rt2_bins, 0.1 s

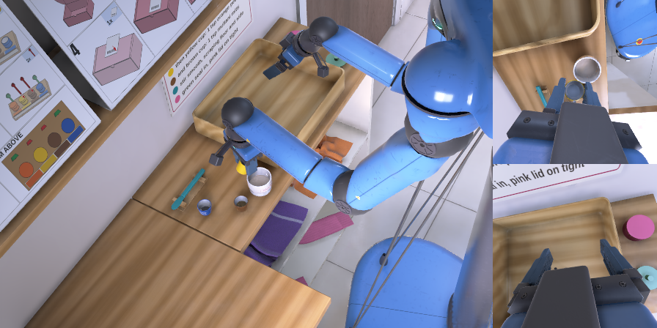R 496 -366 116, 60 -22 -77, -34 -94 0, 94. L 513 -17 103, 4 -11 -99, -74 66 -10, 36. Base. Camera 139 1037 1554, 20 -57 -79, -97 -21 -10

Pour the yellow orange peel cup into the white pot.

0 128 128 128 128 128 128 0 131 124 127 115 132 152 168 128 128 128
